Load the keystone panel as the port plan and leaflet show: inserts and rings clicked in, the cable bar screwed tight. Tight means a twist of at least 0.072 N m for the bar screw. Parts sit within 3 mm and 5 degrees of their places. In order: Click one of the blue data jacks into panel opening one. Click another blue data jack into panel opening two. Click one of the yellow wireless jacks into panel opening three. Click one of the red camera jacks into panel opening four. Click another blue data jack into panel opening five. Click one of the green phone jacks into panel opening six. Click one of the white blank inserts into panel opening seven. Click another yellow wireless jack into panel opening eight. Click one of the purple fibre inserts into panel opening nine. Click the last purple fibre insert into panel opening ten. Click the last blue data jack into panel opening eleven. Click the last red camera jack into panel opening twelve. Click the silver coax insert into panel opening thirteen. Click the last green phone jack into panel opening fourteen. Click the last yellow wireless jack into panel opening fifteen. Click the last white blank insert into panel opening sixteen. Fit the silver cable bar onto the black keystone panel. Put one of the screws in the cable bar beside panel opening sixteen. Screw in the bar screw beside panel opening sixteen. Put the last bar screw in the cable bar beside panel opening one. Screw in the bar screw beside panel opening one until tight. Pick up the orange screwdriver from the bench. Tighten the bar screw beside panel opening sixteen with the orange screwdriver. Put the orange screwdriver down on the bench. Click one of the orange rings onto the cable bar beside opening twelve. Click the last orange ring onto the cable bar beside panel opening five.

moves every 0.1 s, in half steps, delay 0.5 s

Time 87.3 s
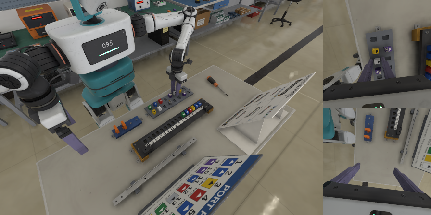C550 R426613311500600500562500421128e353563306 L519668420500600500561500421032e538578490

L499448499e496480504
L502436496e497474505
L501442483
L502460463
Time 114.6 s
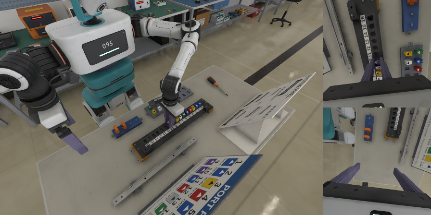C550 R426613311500600500562500421128e353563306 L507661355500600501439499579021e532574423

L501498501
L501496501
hold
hold
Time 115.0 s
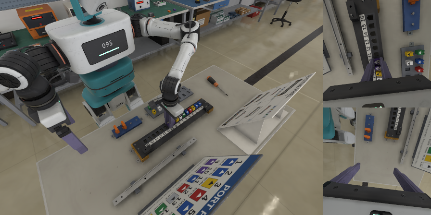C550 R426613311500600500562500421128e353563306 L507661355500600500439500579021e532575423

hold
L500500500500500500500
hold
hold
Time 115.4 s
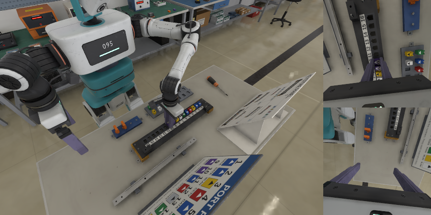C550 R426613311500600500562500421128e353563306 L507661355500600500439499579021e532574423

hold
L500500500500500500511
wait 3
L500498500
L500482500
L500462503501502499500
